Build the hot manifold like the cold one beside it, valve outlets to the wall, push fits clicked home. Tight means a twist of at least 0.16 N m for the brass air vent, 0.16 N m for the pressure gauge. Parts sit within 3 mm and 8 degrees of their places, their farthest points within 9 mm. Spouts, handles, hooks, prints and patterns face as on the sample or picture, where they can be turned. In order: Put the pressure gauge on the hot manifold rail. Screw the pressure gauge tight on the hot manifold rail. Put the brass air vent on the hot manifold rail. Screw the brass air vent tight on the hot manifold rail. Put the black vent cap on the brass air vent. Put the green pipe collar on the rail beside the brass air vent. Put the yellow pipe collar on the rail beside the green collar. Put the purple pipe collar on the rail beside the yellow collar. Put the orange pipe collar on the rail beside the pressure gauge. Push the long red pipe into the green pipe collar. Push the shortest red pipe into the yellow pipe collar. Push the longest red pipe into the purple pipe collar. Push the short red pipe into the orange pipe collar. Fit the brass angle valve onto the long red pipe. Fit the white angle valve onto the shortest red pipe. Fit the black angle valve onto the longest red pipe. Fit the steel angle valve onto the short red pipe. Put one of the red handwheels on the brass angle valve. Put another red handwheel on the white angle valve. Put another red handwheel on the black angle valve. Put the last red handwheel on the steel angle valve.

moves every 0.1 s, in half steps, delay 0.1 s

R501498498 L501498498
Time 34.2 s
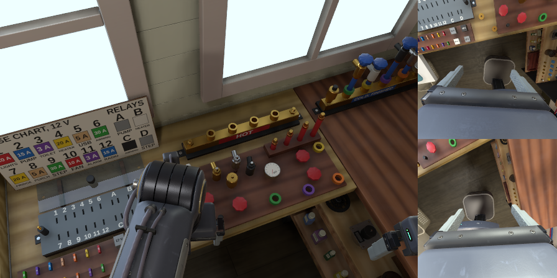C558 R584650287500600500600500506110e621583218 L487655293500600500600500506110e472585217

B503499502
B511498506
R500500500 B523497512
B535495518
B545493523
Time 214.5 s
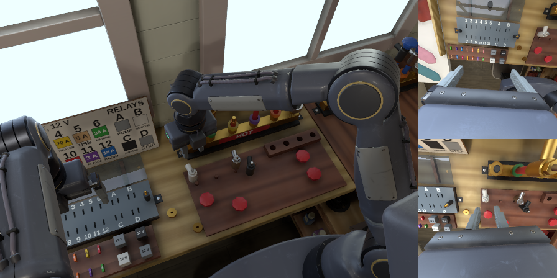C558 R488689357500600500589500547032e555597334 L434655309500600500594500534110e468583240

R502558494500500500500
R503536499
R503516499
R503506499
hold
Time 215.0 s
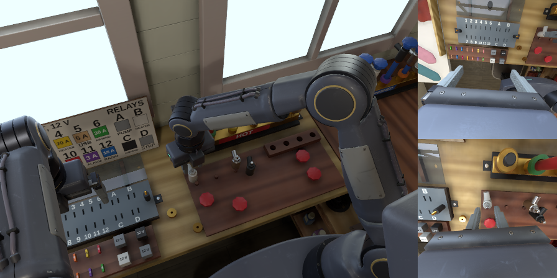C558 R488704356500600500588500547032e550601337 L434655309500600500594500534110e468583240

hold
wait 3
R503506499
R503514499
R503522499
R503524499
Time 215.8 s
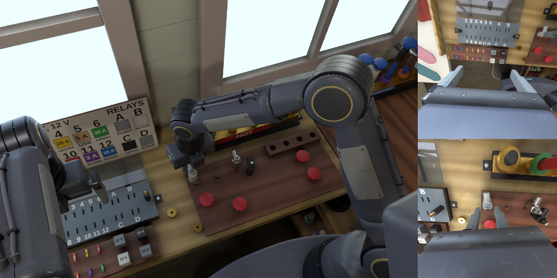C558 R488706356500600500588500547032e549602337 L434655309500600500594500534110e468583240

R503522499
R503514499
R503506499
hold
hold
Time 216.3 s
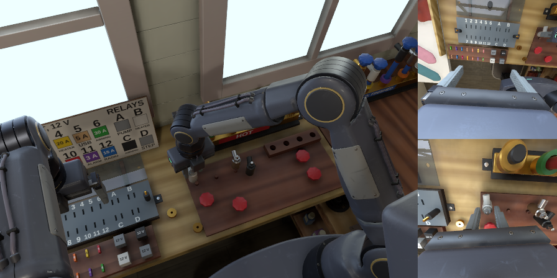C558 R488711356500600500588500547032e548604338 L434655309500600500594500534110e468583240

hold
R503498499500500500475
hold
hold
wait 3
R501490498
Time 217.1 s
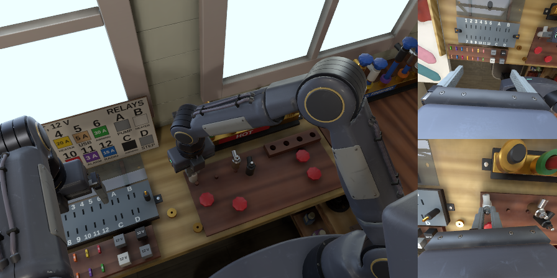C558 R488711356500600500588500547014e548604338 L434655309500600500594500534110e468583240

R501472498
R500446500
R502418501e534474489
R503398499
R504392499
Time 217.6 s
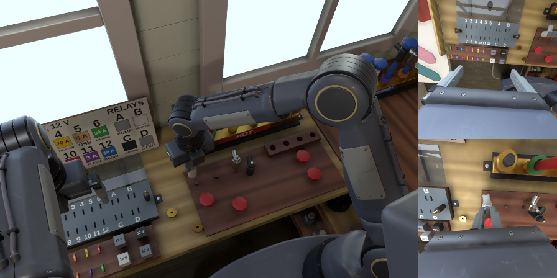C558 R488700356500600500588500547014e552600336 L434655309500600500594500534110e468583240

R508394507500502500500
R517396517500506500500
R531406532500508500500
R545424551500508500500
R557444565500508500500
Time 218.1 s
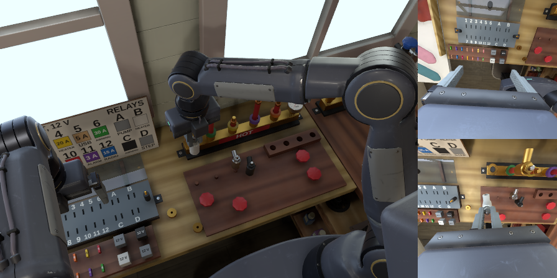C558 R491673360500600500590500544014e562593332 L434655309500600500594500534110e468583240

R565460573500508500500
R569476578500508500500
R569494578500508500500
R566518575500508500500
R557546565501506498500
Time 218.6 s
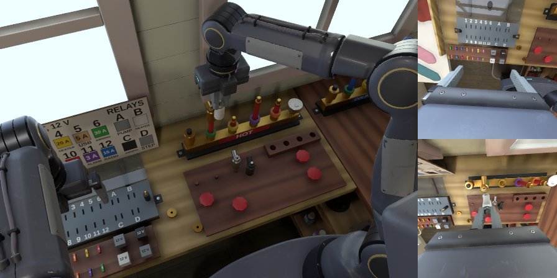C558 R508664380500600500593501537014e571592336 L434655309500600500594500534110e468583240

R545566551501504498500
R528572529
R514562514502502501500
R505542504
R503522499
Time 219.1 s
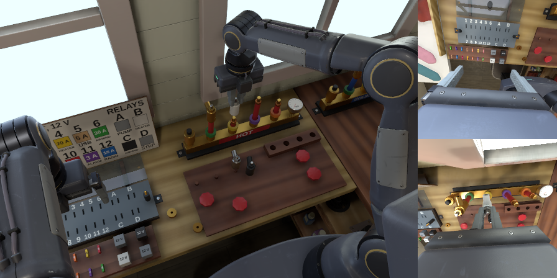C558 R517679392500600500594500534014e573596342 L434655309500600500594500534110e468583240

hold
R503502499
hold
hold
hold
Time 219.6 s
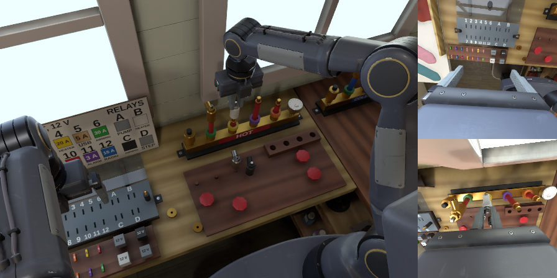C558 R517683392500600500594500534014e573597343 L434655309500600500594500534110e468583240

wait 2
R503504499
R503510499
R503516499500498500500
R503518499
R502516501
R503514499
